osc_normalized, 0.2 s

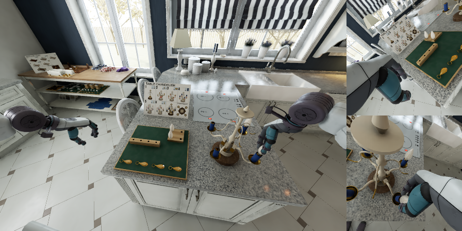R 538 -327 228, -40 13 -91, 87 -27 -42, 26, tips 22 36 153, 31 81 154, 5 84 155. L 427 559 198, 0 0 -100, -97 26 0, 40, tips 22 -28 153, 30 -89 155, 6 -88 155. Base. Head 13 40. Camera 129 19 696, 75 17 -64, 22 -98 0

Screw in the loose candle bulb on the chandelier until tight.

[0.010, -0.007, -0.003, 0.000, -0.007, -0.605, 0.81, 0.000, -0.025, 0.007, -0.006, 0.011, 0.002, -0.001, 0.008, 0.002, 0.000, 0.000, 0.000, 0.000, 0.000, 0.000, 0.32, 0.000, 0.000, 0.000, 0.000, 0.000, 0.000, 0.000, 0.000, 0.000, 0.000, 0.000, 0.000, 0.000, 0.000]
